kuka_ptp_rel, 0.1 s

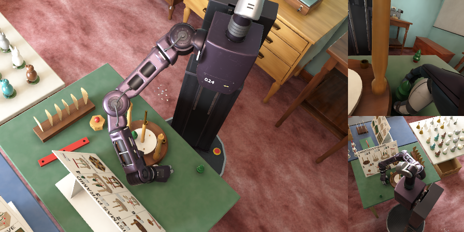R joints 60 34 -99 73 119 -69 -75, 363 -104 23, -41 -13 -90, -30 95 1, 41, tips 12 13 105, 19 66 105, 6 66 105, -8 34 55, -18 33 49. Torso joints 732. Base. Camera 860 -85 1284, -51 -2 -86, -28 95 14

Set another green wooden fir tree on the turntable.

GRIP(38.8)
SET_thumb({thumb_x 0.0, thumb_y 3.1, thumb_z 0.0})
SET_index({index_x 0.0, index_y -1.8, index_z 0.0})
SET_middle({middle_x 0.0, middle_y -2.5, middle_z 0.0})
